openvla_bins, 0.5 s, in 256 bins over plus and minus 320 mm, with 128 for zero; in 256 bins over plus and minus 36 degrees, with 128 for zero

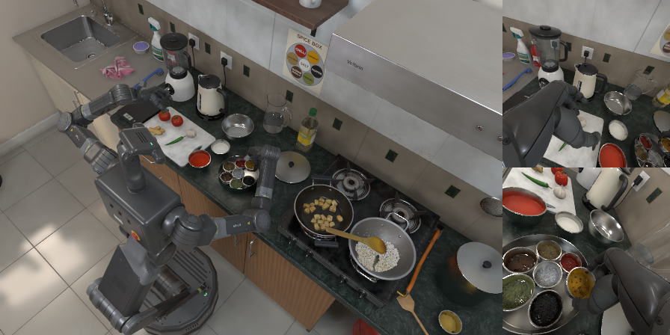R 5 -18 1774, -15 62 77, -35 -77 54, 36, tips 16 11 125, 15 78 125, 6 45 63, -10 43 56, -22 42 51. L -379 -290 1629, 67 50 56, -9 79 -60, 41, tips 15 -8 124, 15 -85 126, 6 -44 74, -10 -40 66, -22 -39 60. Base. Camera 1499, 5 -60 -80

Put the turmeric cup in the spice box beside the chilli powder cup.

127 135 140 128 130 128 54 128 128 128 128 128 128 128 128 128 128 128 128 128 128 128 128 128 128 128 128 128 109 128 128 128 128 128 128 128 128 128 128 128 128 128 128 128 128 128 128
